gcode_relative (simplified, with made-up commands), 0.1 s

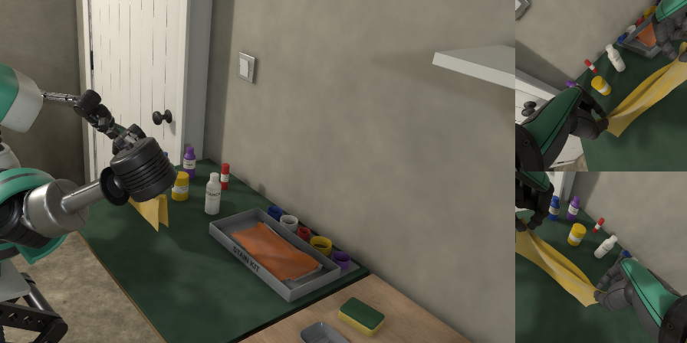R 444 -95 148, -1 3 -100, 100 9 0, 0, tips 15 38 123, 17 54 124, 7 45 62, -10 43 56, -22 42 51. L 459 96 150, -2 -3 -100, -97 23 1, 0, tips 16 -39 123, 17 -54 124, 7 -45 62, -10 -43 56, -22 -42 51. Base. Camera -242 -1129 850, 65 62 -44, 73 -68 11

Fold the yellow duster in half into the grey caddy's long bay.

T1 G91 G1 X0.0 Y0.0 Z0.0 A0.0 B0.0 C0.0 S0.3
M100 (base) 2.4 -25.4 0.0
